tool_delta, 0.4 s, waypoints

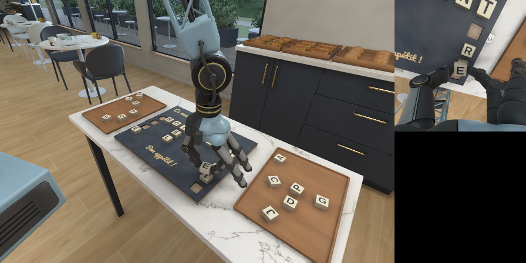R 31 413 412, 1 100 0, 91 -1 -41, 27, tips 0 -26 176, 30 115 165, 0 24 178, -30 115 165. Camera 485, 1 58 81, 100 -1 0

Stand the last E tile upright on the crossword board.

R450492512500499534485t500502499i500500500m500496499r500500500
